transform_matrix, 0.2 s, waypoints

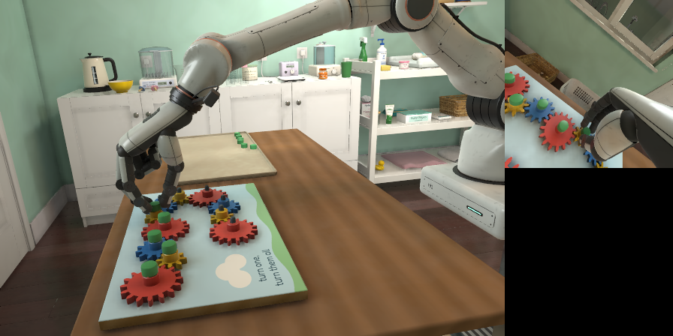R 875 70 62, -1 0 -100, 100 4 -1, 12, tips 22 50 175, 34 84 178, 8 83 177, -14 61 80, -31 60 73. Base. Camera 797 786 348, -15 -94 -31, -98 18 -5
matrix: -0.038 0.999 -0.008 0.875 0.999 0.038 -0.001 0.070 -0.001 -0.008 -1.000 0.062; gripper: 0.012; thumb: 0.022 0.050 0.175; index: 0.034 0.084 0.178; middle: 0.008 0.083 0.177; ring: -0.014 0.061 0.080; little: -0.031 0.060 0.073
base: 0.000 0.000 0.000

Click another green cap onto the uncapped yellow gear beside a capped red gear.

matrix: -0.038 0.999 -0.005 0.876 0.999 0.038 -0.001 0.070 -0.001 -0.005 -1.000 0.065; gripper: 0.013; index: 0.034 0.086 0.177; middle: 0.008 0.084 0.176; ring: -0.015 0.061 0.080; little: -0.031 0.059 0.073
